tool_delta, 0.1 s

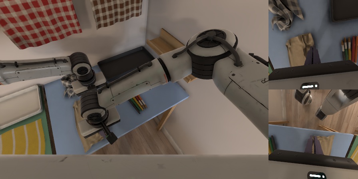R -125 543 132, -6 100 -4, -87 -7 -48, 7. L -191 542 307, -3 100 4, 87 1 48, 2. Base. Head 0 56. Camera 570, 0 83 56, 100 0 0

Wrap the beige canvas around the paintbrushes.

R500497501501500500498 L500505503500500500498 B500500500
